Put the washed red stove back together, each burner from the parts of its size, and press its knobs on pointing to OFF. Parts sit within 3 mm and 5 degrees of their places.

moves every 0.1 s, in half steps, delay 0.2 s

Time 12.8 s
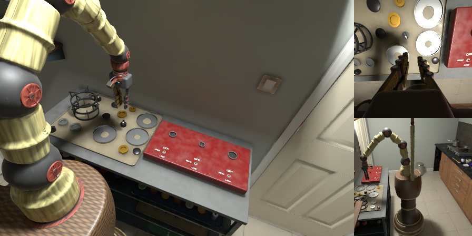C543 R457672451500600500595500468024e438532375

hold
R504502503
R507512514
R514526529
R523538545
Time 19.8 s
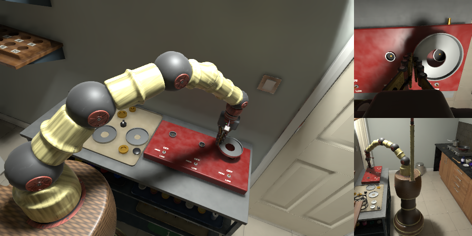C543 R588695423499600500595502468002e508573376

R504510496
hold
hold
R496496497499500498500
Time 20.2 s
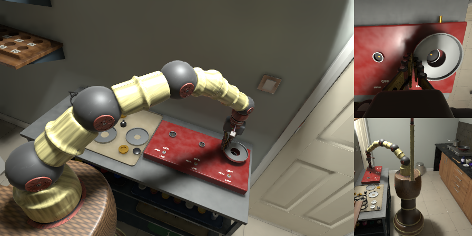C543 R593698421499600500595501468002e512578375

hold
R497496499
hold
hold
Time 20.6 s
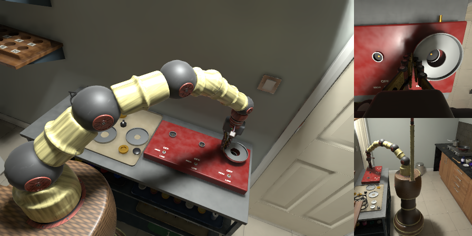C543 R593699420500600500595500468002e512578375

R496494500
R494494501
hold
hold
hold
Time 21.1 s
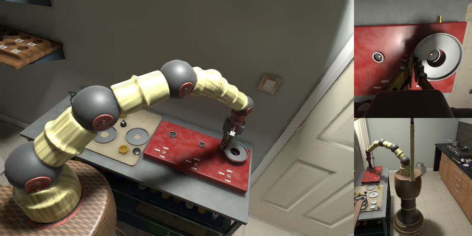C543 R593698421500600500595500468002e512578375

R495508498
R492522497
R492528497
R497522499
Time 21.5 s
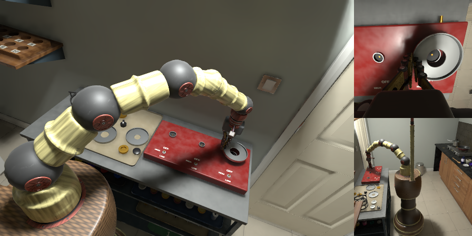C543 R592700421500600500595500468002e512578375

R497516499
R496514497
R496510497
R497508499
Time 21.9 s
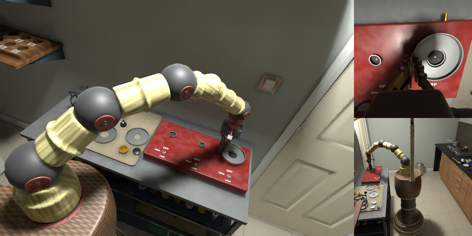C543 R592705421500600500595500468002e513581376

hold
R497498499
hold
hold
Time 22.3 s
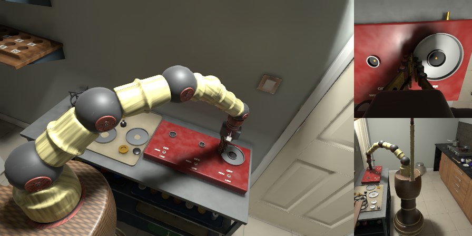C543 R592708421500600500595500468002e513583376

hold
R496496497500500500512
hold
hold
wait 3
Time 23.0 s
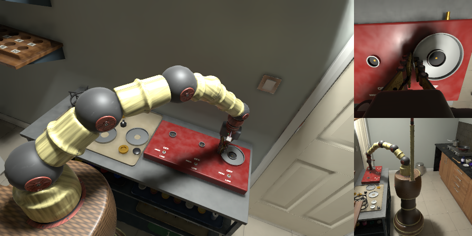C543 R592708421500600500595500468010e513583376

R499494498
R497478499
R491460500502500499540
R466444504502500499540
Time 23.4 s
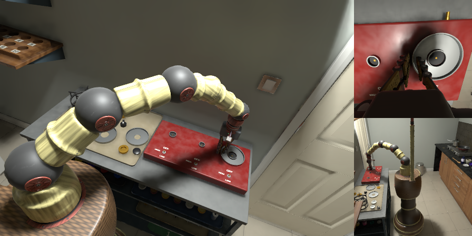C543 R592707421500600500595500468018e513583376

R438442506500500500540
R410454512500500500540
R394470516500500500540
R385488516498500501540
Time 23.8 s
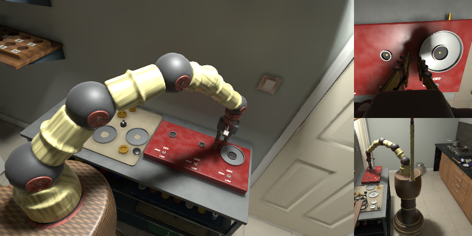C543 R584697422500600501595500468020e508573375

R386494517498500501538
R385500516
R386502515
R386504515
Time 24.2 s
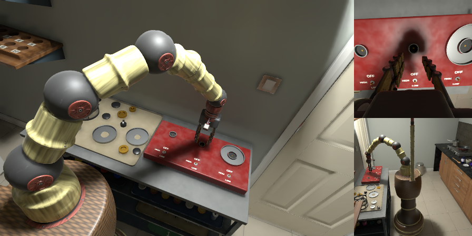C543 R564695425501600500595499468049e496561376

R385504516
R385504516
R385504516
R386502517
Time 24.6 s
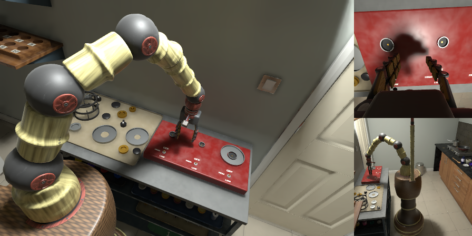C543 R538697429501600500595499468069e484553378

R385504516
R385504516
R385504516
R386502517
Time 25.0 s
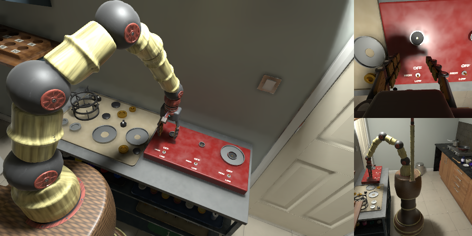C543 R515698432501600500595499468069e472548380

R385504516502500504500
R385506516
R387504516
R387504516
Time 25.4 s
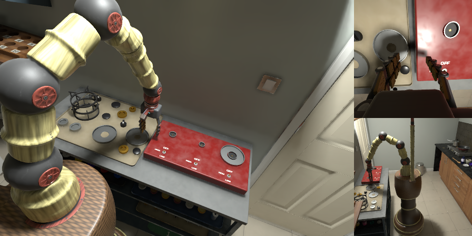C543 R494700435501600500595499468069e461545382

R386504515
R385504516
R386504517
R387504516
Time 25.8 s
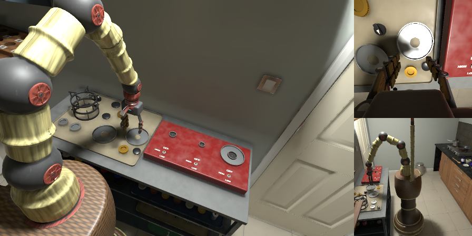C543 R468701439501600500595499468069e449544384

R387504516
R387504516
R387504516
R386506515
